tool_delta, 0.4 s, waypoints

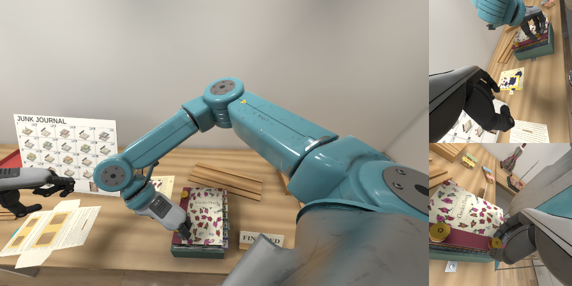R -102 442 168, 0 100 0, 88 0 -48, 18, tips 14 30 124, 23 64 125, 6 62 124. L -398 356 193, 0 100 0, -73 0 -69, 20, tips 17 -22 106, 17 -71 108, 6 -43 74. Base. Head -43 40. Camera 558, 0 64 76, 100 0 0

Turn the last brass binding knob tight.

R501501500500500603484t503511497i500495499m500497499 L500500500500500500501t500500500i500500500m500500500 B500500500 E500500
